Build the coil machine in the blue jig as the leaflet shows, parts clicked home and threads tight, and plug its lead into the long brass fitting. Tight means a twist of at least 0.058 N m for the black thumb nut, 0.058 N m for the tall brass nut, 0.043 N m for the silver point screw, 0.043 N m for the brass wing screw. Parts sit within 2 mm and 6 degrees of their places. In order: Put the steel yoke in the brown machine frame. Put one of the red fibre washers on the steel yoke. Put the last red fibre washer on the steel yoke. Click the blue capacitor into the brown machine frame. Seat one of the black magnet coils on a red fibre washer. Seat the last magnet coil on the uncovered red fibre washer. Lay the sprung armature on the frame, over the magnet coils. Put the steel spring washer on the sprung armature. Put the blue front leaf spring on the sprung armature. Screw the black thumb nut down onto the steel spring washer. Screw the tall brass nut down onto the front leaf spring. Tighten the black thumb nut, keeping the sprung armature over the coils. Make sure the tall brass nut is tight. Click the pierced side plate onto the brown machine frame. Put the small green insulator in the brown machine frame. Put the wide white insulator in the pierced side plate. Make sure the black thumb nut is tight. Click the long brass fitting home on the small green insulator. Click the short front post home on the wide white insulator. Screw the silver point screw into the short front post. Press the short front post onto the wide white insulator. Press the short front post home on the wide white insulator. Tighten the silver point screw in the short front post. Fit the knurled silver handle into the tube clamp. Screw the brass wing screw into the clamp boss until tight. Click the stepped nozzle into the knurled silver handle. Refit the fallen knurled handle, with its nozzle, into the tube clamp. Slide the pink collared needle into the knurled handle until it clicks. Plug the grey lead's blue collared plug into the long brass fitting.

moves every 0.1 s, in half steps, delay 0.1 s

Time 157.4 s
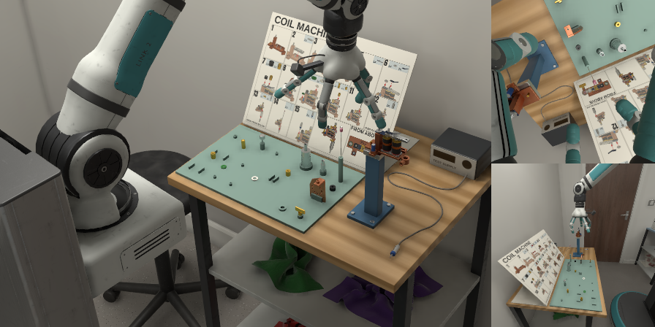C536 R530728607491599508540496592102t500437647i613464629m534547647r467546647l387464629e469613546

R436538536507462510500t500508500m493490500r507490500
R440548534507462510500t500508500m493490500r507490500
R450556529505464512500t500509500m493490500r507490500
R456566525505464512500t500510500m493490500r507490500
R465574518505466510500t500511500m493490500r507491500
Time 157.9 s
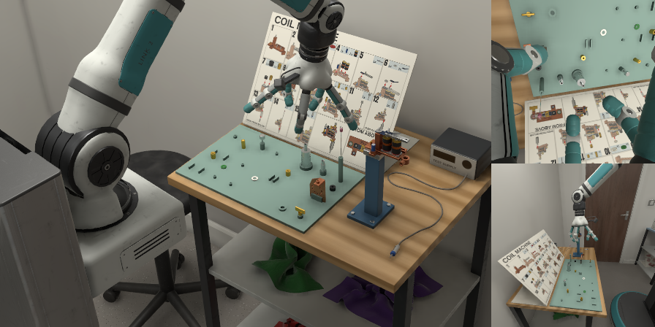C536 R515741617479597508506494600071t500450647i613464629m524533647r477532647l387464629e471620554

R473578514505470508500t500511500m493490500r507491500
R483580509503472508500t500511500m493490500r507490500
R488582505503476508500t500511500m493491500r506491500
R494580500500484506500t500511500m496495500r503495500
R498576498500490502500t500511500m497496499r503497499
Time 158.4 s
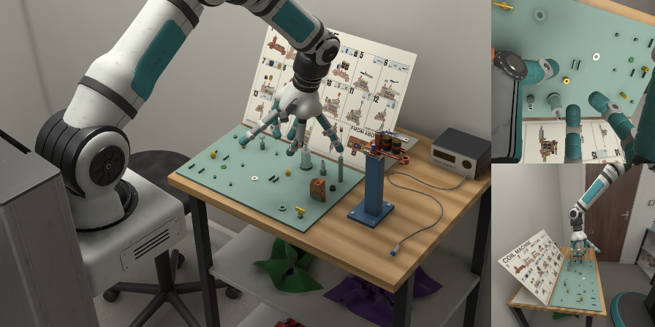C536 R509760621470595503482491598040t500465647i613464629m515520647r486519647l387464629e476632562

R500564498t500511500
R498552498502498500500t500502499m498497499r503497499l501500501
R500538496t500504497i498501502m496494497r504494497l503501503
R500524496t500502500i500499500m501500500r500500501l500499500
R500510498t500504499i499500500m499499499r500499499l500499500
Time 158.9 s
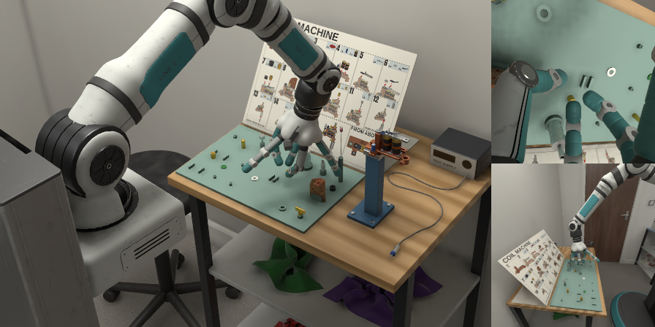C536 R508778621469595502477491597022t500477645i612464630m510514645r490514645l389464630e480645567

R500502498t500507498i498501502m497497498r502497498l504501503
Rt500499501i500500499m501502501r499502501l499500500
Rt500498501m501501501r499501501
Rt500502499i501499499m499498499r501498499l500501500
R500498498t500500501i502499498m502502501r498502501l498500499
R502502500
